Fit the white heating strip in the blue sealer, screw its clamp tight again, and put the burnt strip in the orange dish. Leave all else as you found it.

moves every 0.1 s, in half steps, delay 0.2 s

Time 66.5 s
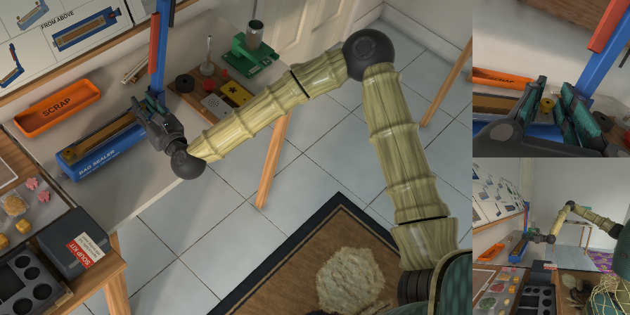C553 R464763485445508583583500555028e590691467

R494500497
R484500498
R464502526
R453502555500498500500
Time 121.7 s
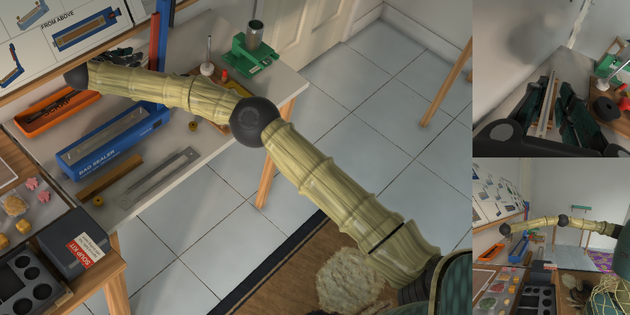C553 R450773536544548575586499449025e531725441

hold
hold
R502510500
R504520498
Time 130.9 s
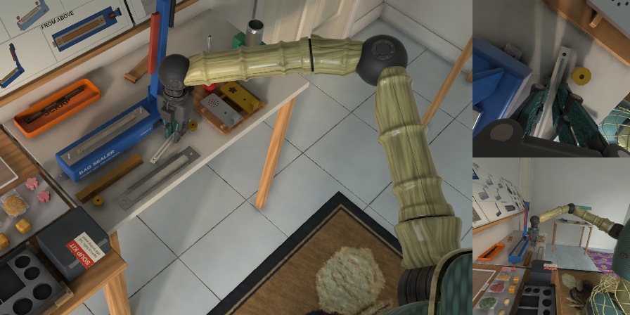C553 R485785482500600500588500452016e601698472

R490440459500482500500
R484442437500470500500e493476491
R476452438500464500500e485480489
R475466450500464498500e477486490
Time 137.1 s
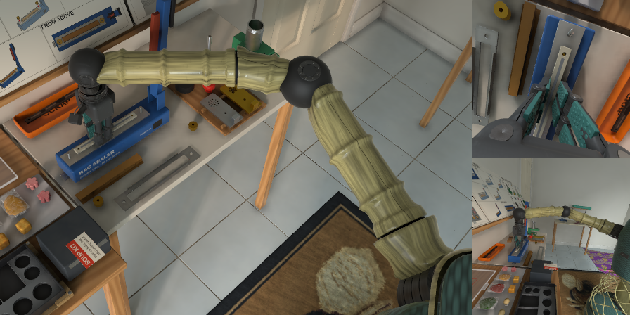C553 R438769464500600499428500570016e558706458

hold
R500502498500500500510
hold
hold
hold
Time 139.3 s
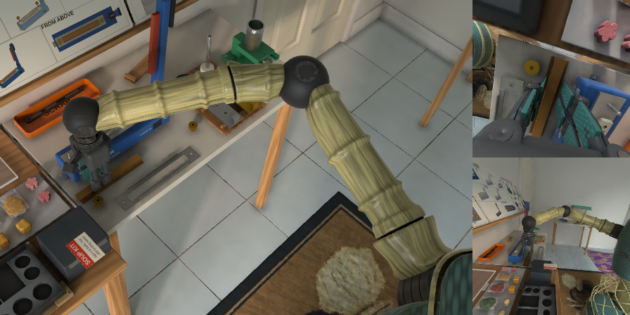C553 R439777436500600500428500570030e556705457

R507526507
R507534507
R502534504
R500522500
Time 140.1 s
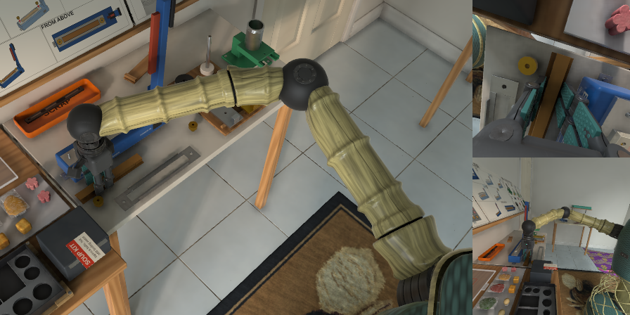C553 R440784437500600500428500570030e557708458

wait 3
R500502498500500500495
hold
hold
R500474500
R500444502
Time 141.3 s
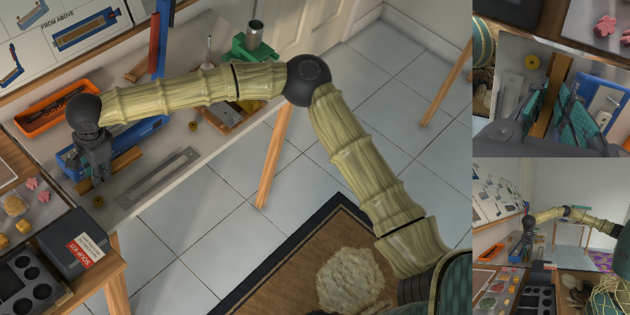C553 R440771439500600500428500570021e558701457

R490478598
R489490592504500498500
R492504565
R496516537
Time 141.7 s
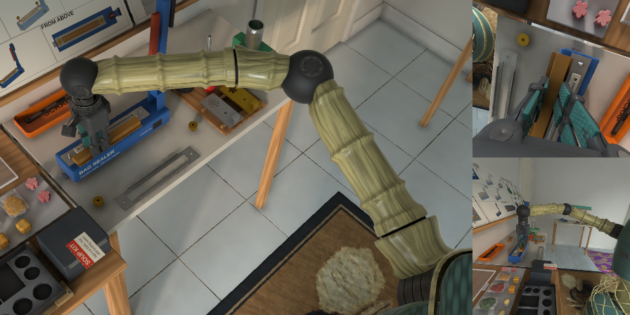C553 R438761456502600501428501570021e557700456

R497518514
R498508504502500500500
R500502498
hold
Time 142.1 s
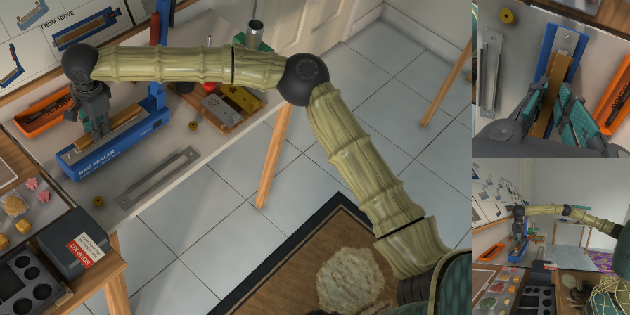C553 R437764463502600502428500570021e556702456

hold
hold
R498502498
R495502492502500500500
R493502491
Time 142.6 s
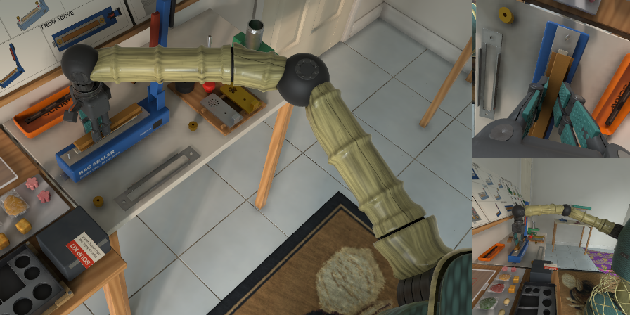C553 R437763463502600503428500570021e556702455

R493502491502498502500
R493502493
R495504494
R498506496
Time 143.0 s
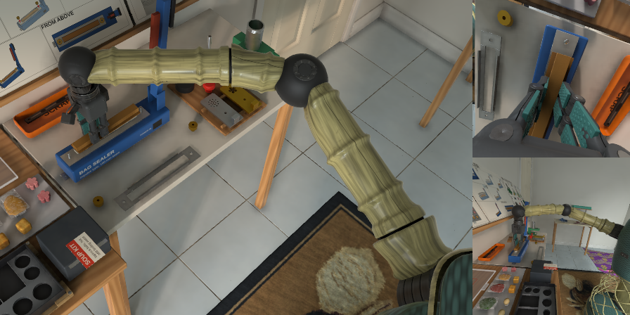C553 R436764462502600504428499569021e555701455

R500508498
R502508500
R502510500
R502508500
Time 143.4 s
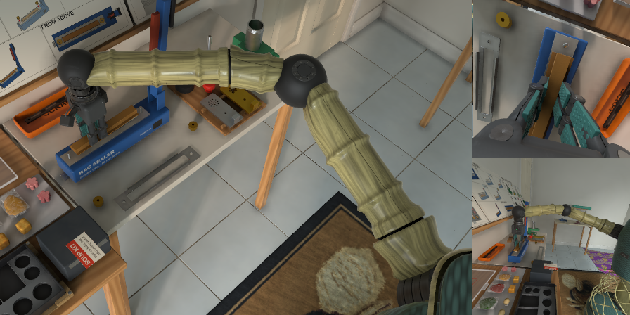C553 R435765461502600504428498569021e554702455

R502508502
R502508502
R502512500
R500510498e502510504
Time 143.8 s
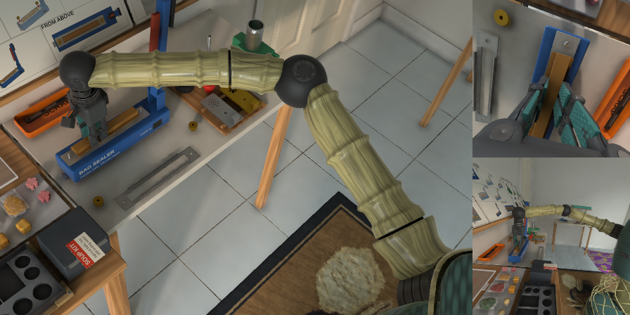C553 R436766461502600504428498569021e555703455

R500508498498500502500e505510506
R500508500496500504500
R500508500496500504500
hold
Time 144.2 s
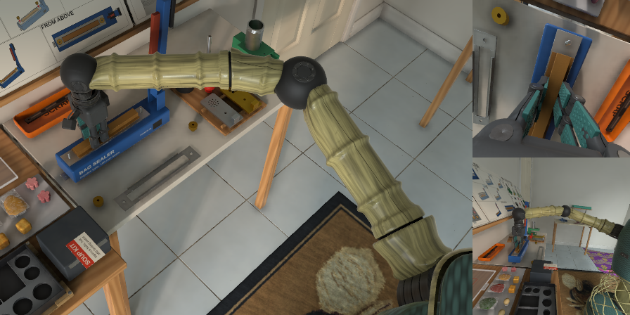C553 R436768461501600503428498569021e556705456

hold
R500504498500502500510
R500504498500500500509
R500504500
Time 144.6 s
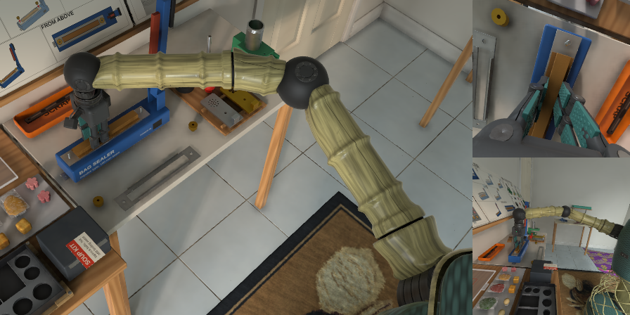C553 R436769461499600501428498569021e556705457

hold
hold
R500482498
R504462498500502500528
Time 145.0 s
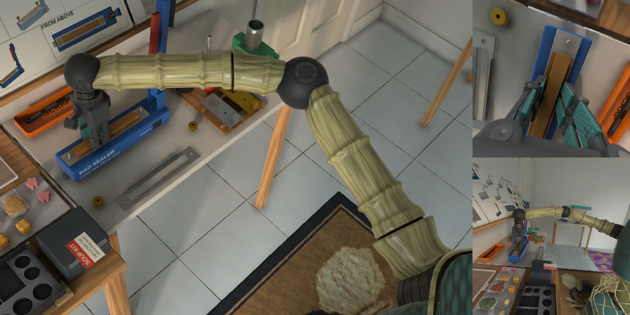C553 R436769461499600501428498569030e556706457

R524464481
R551486463
R570512453
R575528448498500498500
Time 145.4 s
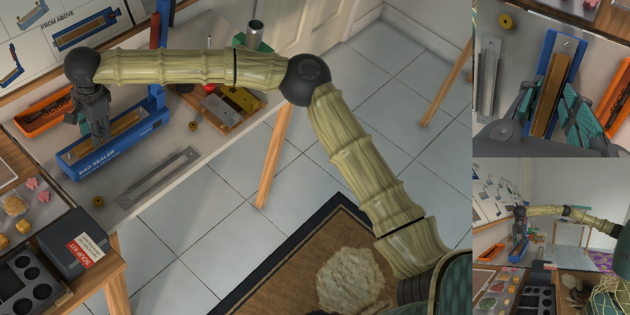C553 R439763459499600501428498570058e562702459

R575534444
R575534444
R575534446498500498500
R573534448
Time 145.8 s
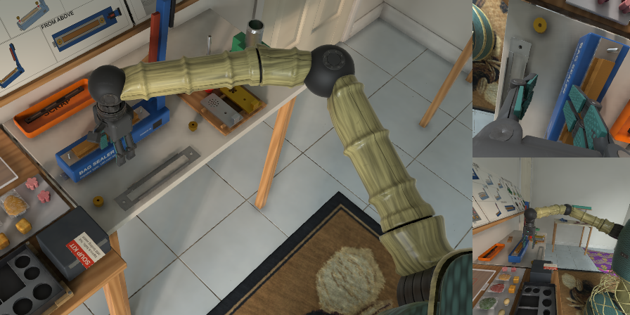C553 R455768448499600501428498570058e575701465

R554536460
R532538475498500498500
R515530486
R506514495
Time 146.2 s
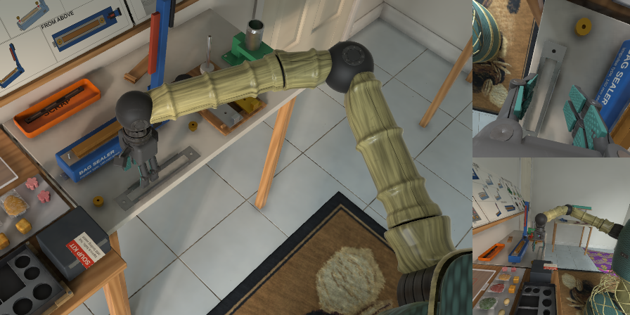C553 R468775439499600501428499570058e583702469

hold
hold
R504516504
R509532509e509516507
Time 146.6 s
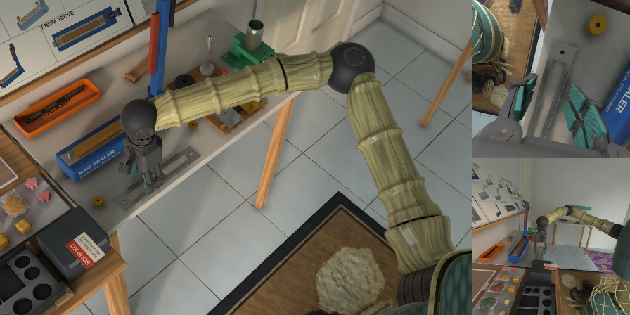C553 R469778438500600500428500570058e583703469

R507538507e505522508
R502532502e500514504
R500518498
R500506498
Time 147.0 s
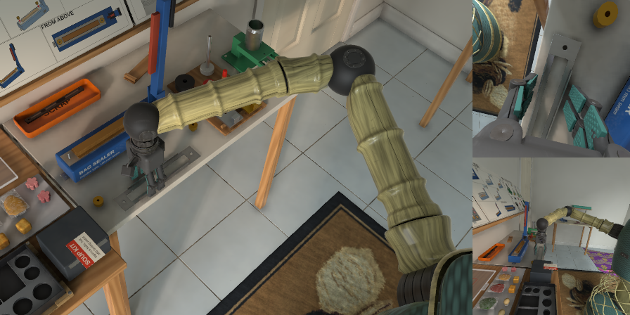C553 R470784439500600500428500570058e584707470

hold
R500502500500500500480
hold
hold
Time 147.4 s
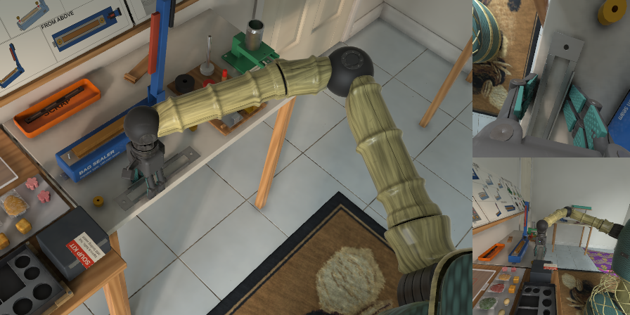C553 R470785439500600500428500570058e584707470

hold
hold
hold
R500474498500500500490
R496446500
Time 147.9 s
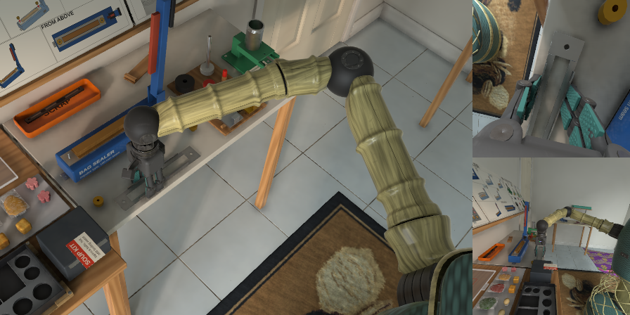C553 R470785439500600500428500570046e584707470

R481422510
R462420522
R437438536
R420462548
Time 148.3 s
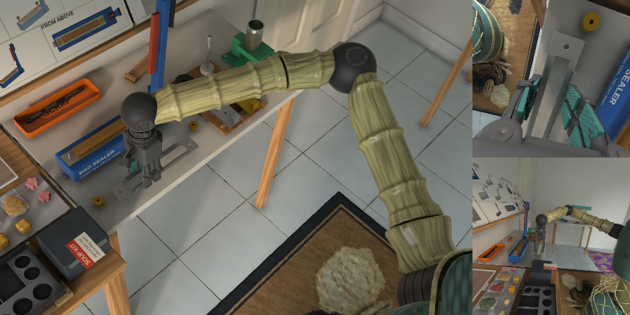C553 R468773441500600500428500570046e584703469

R411476553
R409478553
R413480551
R422484546
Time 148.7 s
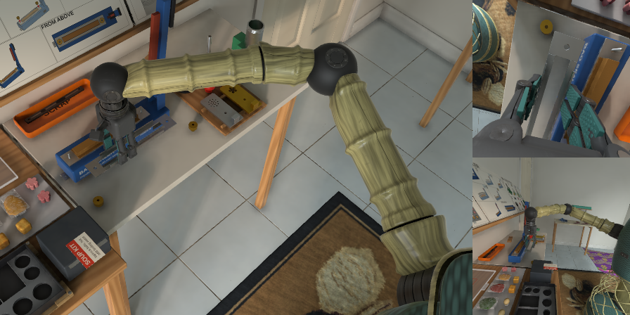C553 R448763453501600499428501570046e567700462

R443500534
R468514519
R487514509
hold
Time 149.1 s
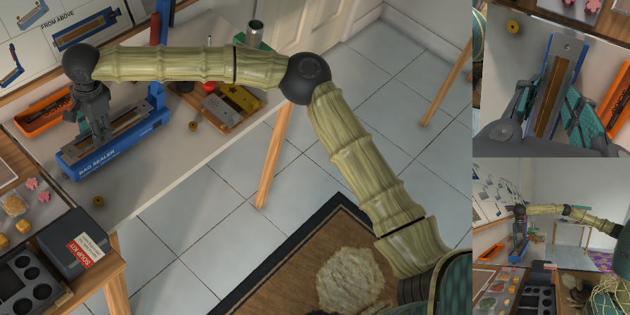C553 R436762460500600499428501570046e556702456

hold
R500500498
hold
R498504498502498498500
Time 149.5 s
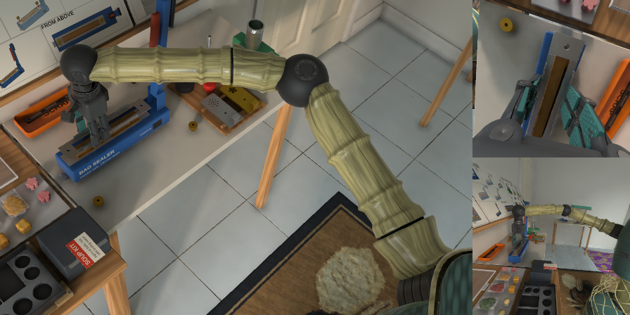C553 R435763461500600500428500570046e555702456

R498506498
R498508498
R500508498
R500508498
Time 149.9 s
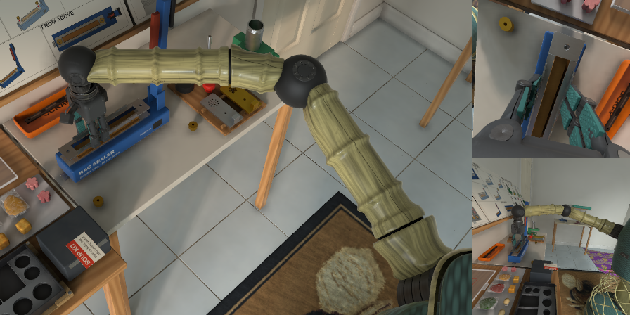C553 R435764461501600500428500569046e554702455

R500510498
R500512500
R502512500
R502512500
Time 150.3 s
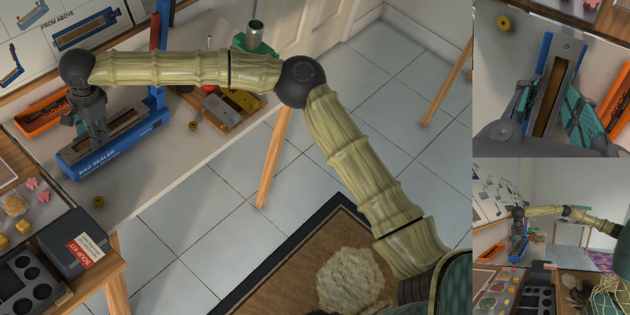C553 R435766460501600500428500569046e554703455

R500512498
R500512498
R500512498
R500512500
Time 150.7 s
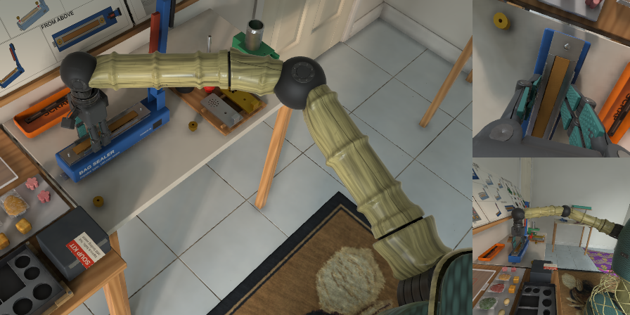C553 R435768460501600500428500569046e554704456

hold
hold
hold
R500502500500500500500
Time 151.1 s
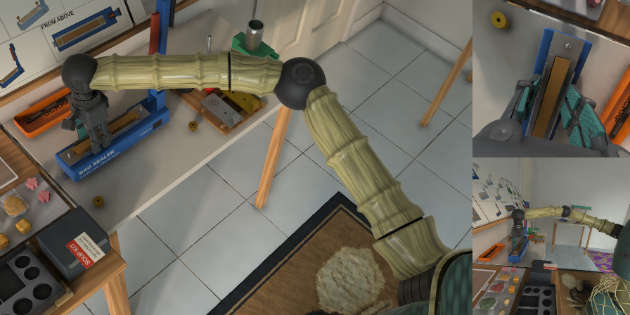C553 R435770461500600500428500569046e555705456

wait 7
R500502500500500500512
hold
hold
R500500498
R500494498
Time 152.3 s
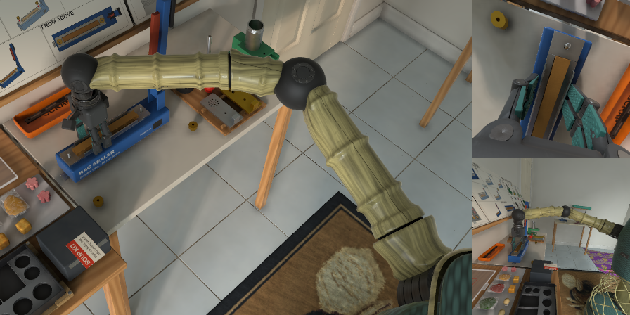C553 R435770461500600500428500569058e555705456

R500474498
R501458492500504502478
R504466476497514510500
R506486459494522517500
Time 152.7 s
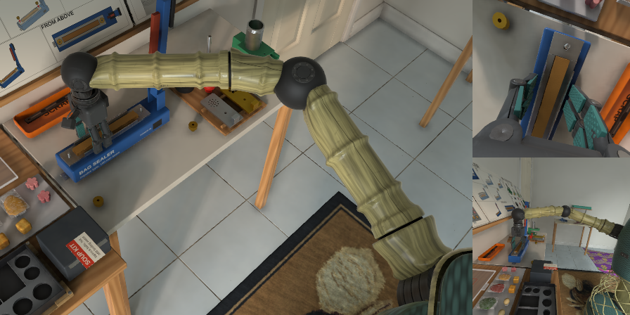C553 R435768461500600500428500569058e555704456

R510504455492526519500
R509510451490528521500
R509512451490528521500
R509512449490528521500
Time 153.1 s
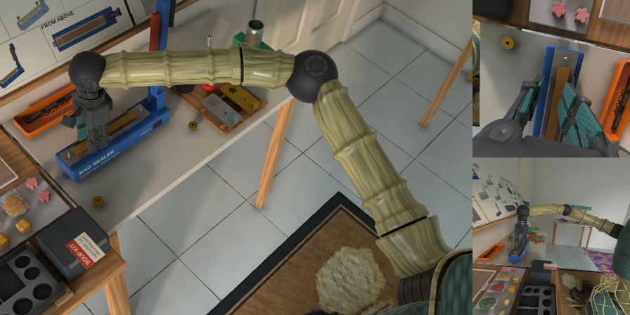C553 R436763452488599497441495580036e564702461

R507514451490528521500
R507514451490528523500
R509512451490528523500
R509512453490526521500
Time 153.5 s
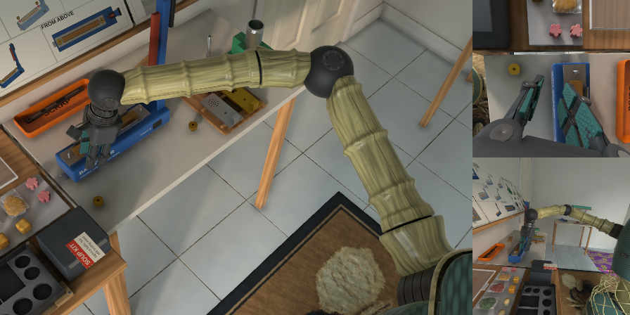C553 R438765443473596495457493590036e571702464

R509514453490526521500
R507514451490528521500
R509512451490528521500
R508514455490524519500
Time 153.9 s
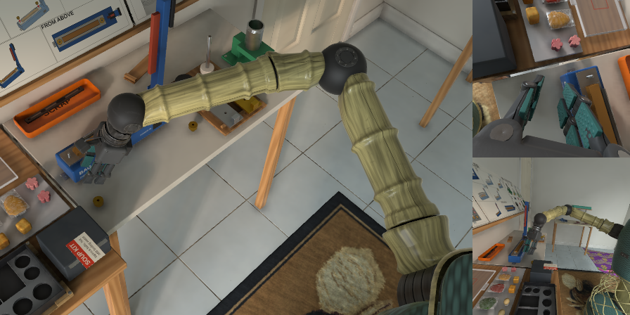C553 R440768432455589496480495598036e580702467

R503520466491518515500
R498526478495512511500
R497520488
hold
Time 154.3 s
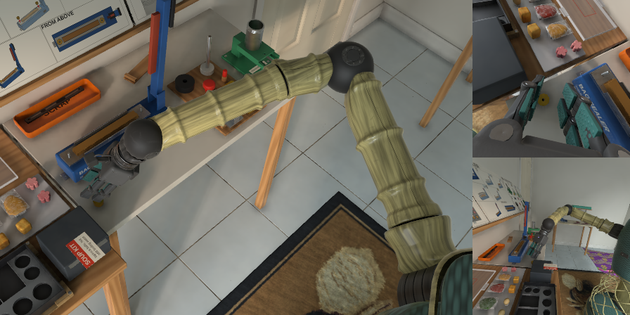C553 R441772423444583499497500600036e582703468

hold
hold
R494518503
R490532503
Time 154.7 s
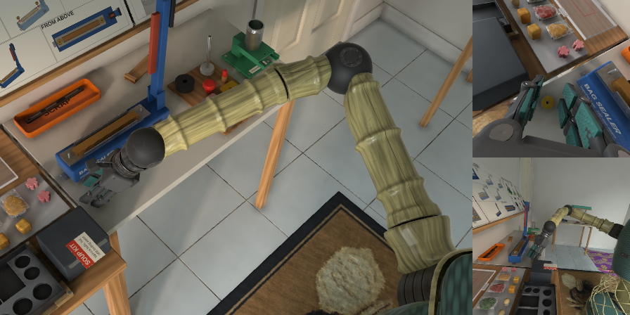C553 R440773422443582499499500600036e582703468

R492538501
R498530500
R500516500
hold
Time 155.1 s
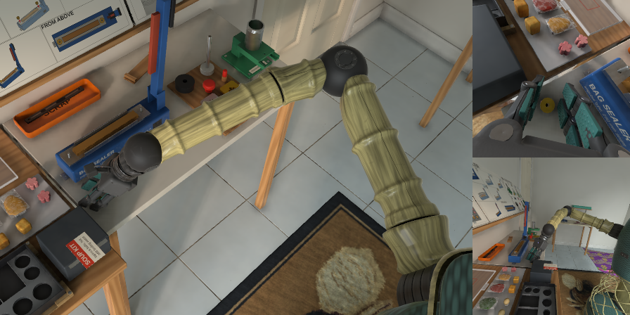C553 R439780423443582499498500600036e580706468

hold
R502502498500502500484
hold
R500502500500500500500
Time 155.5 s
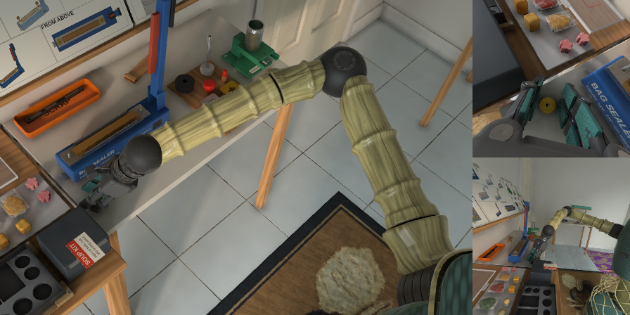C553 R439780423443582499499500600036e580706468

hold
hold
R500500498500500500494
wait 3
R498478502e508492501
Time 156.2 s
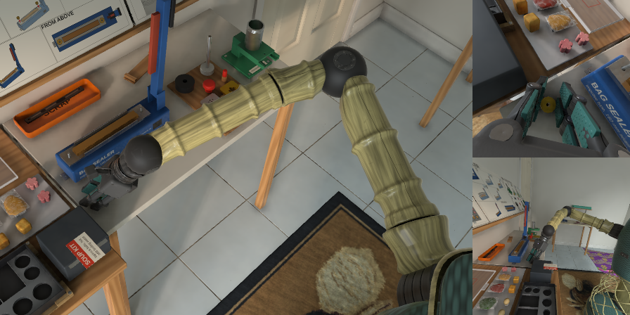C553 R439780423443582499499500600025e580706468

R495454511500502500500e508484499
R485436528500506500500e506476495
R474434545500510500500
R464442562500514500500
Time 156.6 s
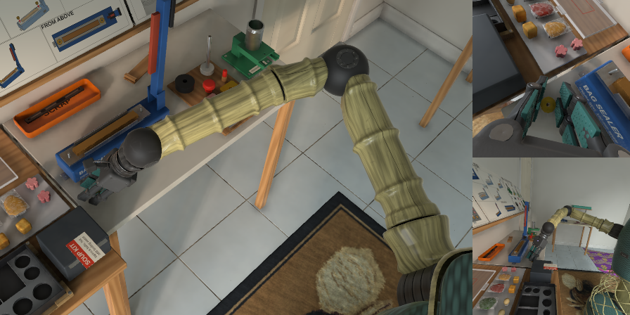C553 R438772426443582500501500600025e581703468

R459450572502516500500
R459460572502516500500
R464470560500514500500
R468486541500510502500
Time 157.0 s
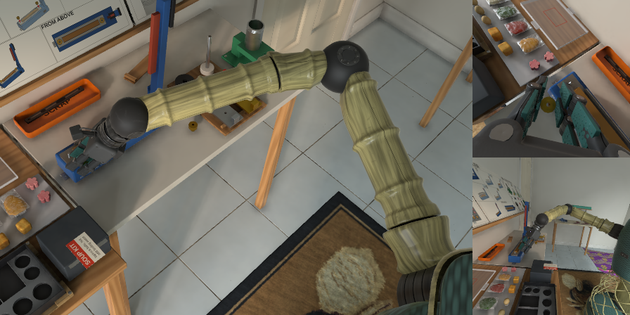C553 R431761438443582506510500599025e579700466

R472502525502506500500
R483508510
hold
hold
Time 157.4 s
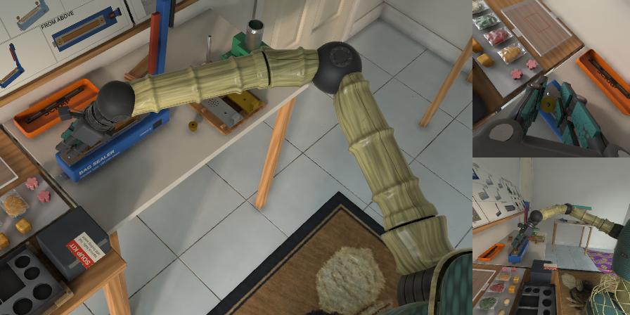C553 R424759447444583509516500599025e573699464

hold
R500502498500500500490
R496502498
R492502501
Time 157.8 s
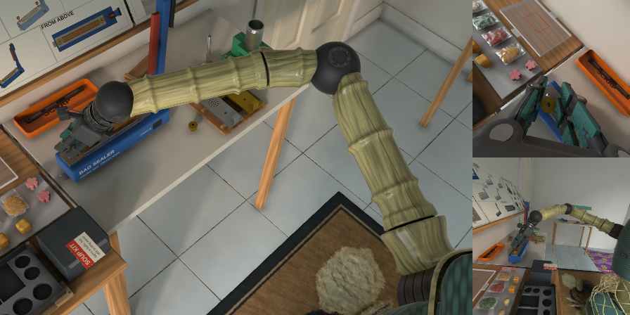C553 R424759447444582509516500599025e573699464

R488502501
R488502501
R488502501
R488502501
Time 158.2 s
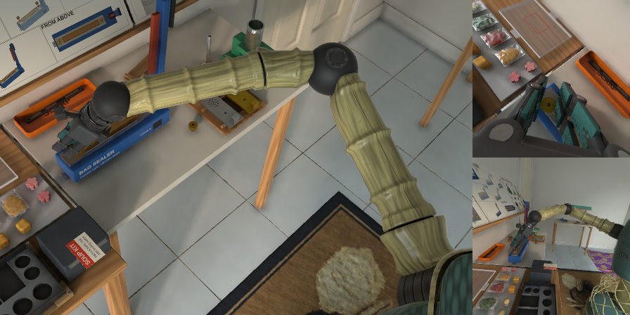C553 R422759447444582509516500599025e572700463

R488502499
R490502499
R494506501
R498510500
